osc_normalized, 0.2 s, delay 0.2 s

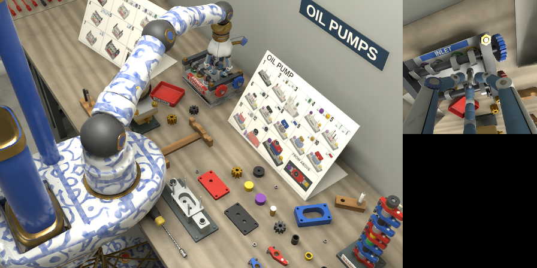R 627 293 110, 0 0 -100, -73 -68 0, 22, tips 0 -19 147, 16 9 147, -17 10 146. Base. Camera -157 -781 1236, 37 56 -74, 84 -54 1

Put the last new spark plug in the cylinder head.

[-0.038, -0.149, 0.170, 0.001, -0.001, 0.270, 0.67, 0.000, 0.000, 0.000, 0.000, 0.000, 0.000, 0.000, 0.000, 0.000, 0.000, 0.000, 0.000]
